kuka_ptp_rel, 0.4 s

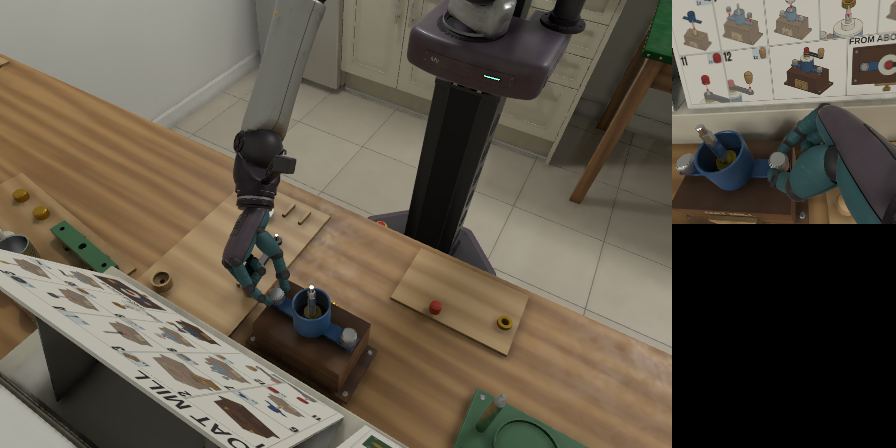R joints 31 70 19 78 -91 -27 97, 695 -43 109, 15 67 -72, 98 -22 -1, 11, tips 15 28 124, 15 62 125, 7 45 62, -10 43 56, -22 41 51. Torso joints 797. Base. Camera 1005 242 730, -58 -33 -74, -52 85 3

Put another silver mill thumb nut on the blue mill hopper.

PTP_REL {A1 -5.65, A2 -3.45, A3 -5.68, A4 6.20, A5 33.06, A6 -1.55, A7 -19.73}
GRIP(0.0)
SET_thumb({thumb_x -1.2, thumb_y -13.7, thumb_z 3.9})
SET_index({index_x -2.4, index_y 11.9, index_z 4.1})
